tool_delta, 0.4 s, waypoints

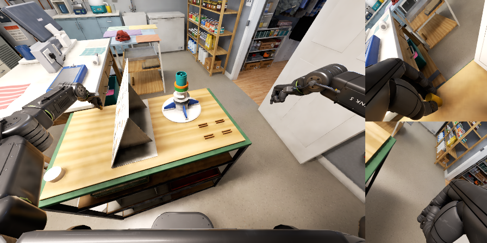R 419 369 441, 0 100 0, 0 0 100, 0, tips 18 37 67, 14 40 105, 5 37 62, -9 34 56, -19 32 50. L -496 483 548, 0 100 0, 29 1 -96, 8, tips 12 -27 105, 21 -47 106, 6 -49 105, -9 -34 54, -18 -33 48. Base. Head 0 49. Camera 522, 0 75 66, 100 0 0

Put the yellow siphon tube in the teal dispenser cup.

R500499500t500500500i500500500m500500501r500500500l500500500 L508508470499501500492t502492498i498506499m500502499r500499497l500500498 B500500500 E500500
